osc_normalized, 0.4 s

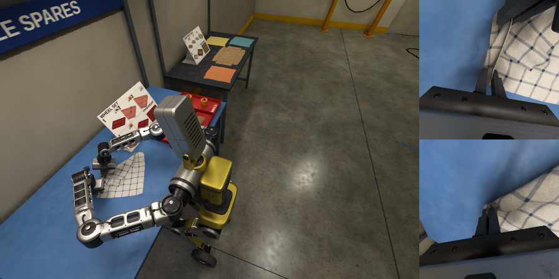R 586 135 24, 24 29 -93, -73 -58 -37, 3. L 535 226 22, 14 -15 -98, -85 -53 -4, 11. Base. Camera -219 475 1005, 25 -63 -74, -93 -37 0

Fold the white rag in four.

[0.000, 0.000, 0.000, 0.000, 0.000, 0.000, 0.96, 0.133, 0.111, 0.043, 0.085, 0.123, 0.000, 0.46, 0.000, 0.000, 0.000]
